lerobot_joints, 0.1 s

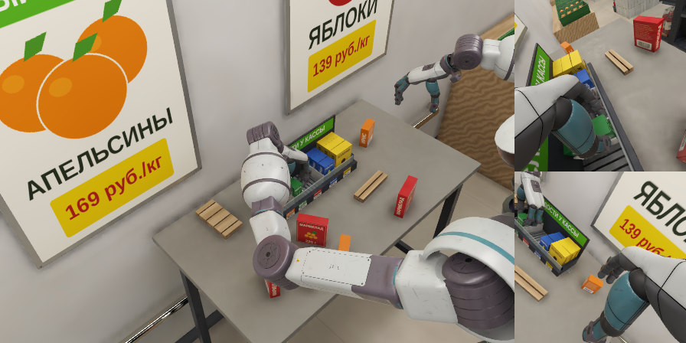R joints 88 87 -75 116 80 -54 15, 598 -452 272, 0 0 -100, 96 29 0, 97, tips 21 -1 153, 34 117 155, 9 117 155. L joints 73 19 -57 70 82 -85 -46, 736 -6 94, -16 15 -98, 1 99 15, 34, tips 21 -30 153, 33 -84 154, 10 -85 154. Torso joints 538. Base. Camera -105 829 1338, 55 -44 -70, -66 -75 -5
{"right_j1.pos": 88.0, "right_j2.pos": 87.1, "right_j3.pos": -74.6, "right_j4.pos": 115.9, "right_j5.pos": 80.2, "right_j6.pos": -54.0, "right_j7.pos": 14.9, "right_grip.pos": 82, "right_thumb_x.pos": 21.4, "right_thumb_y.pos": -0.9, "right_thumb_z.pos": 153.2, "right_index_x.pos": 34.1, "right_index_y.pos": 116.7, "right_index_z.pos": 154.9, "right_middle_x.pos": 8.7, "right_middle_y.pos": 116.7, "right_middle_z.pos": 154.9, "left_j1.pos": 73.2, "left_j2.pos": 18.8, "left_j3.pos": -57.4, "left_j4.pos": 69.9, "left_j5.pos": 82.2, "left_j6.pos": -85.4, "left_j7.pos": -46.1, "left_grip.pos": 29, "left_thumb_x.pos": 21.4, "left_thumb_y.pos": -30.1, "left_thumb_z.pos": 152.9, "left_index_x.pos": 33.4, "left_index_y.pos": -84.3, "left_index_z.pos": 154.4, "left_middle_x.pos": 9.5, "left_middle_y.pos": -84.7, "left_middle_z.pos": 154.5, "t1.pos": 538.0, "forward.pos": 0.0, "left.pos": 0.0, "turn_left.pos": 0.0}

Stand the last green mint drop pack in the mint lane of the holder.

{"right_j1.pos": 88.0, "right_j2.pos": 87.1, "right_j3.pos": -74.6, "right_j4.pos": 115.9, "right_j5.pos": 80.2, "right_j6.pos": -54.0, "right_j7.pos": 15.0, "right_grip.pos": 82, "right_thumb_x.pos": 21.5, "right_thumb_y.pos": -0.8, "right_thumb_z.pos": 153.2, "right_index_x.pos": 34.0, "right_index_y.pos": 117.6, "right_index_z.pos": 154.8, "right_middle_x.pos": 8.7, "right_middle_y.pos": 116.8, "right_middle_z.pos": 154.9, "left_j1.pos": 72.8, "left_j2.pos": 18.8, "left_j3.pos": -57.5, "left_j4.pos": 69.6, "left_j5.pos": 82.0, "left_j6.pos": -85.0, "left_j7.pos": -46.6, "left_grip.pos": 16, "left_thumb_x.pos": 22.2, "left_thumb_y.pos": -43.8, "left_thumb_z.pos": 150.3, "left_index_x.pos": 32.4, "left_index_y.pos": -76.7, "left_index_z.pos": 152.5, "left_middle_x.pos": 9.1, "left_middle_y.pos": -77.2, "left_middle_z.pos": 152.2, "t1.pos": 538.2, "forward.pos": 0.0, "left.pos": -0.1, "turn_left.pos": 0.0}
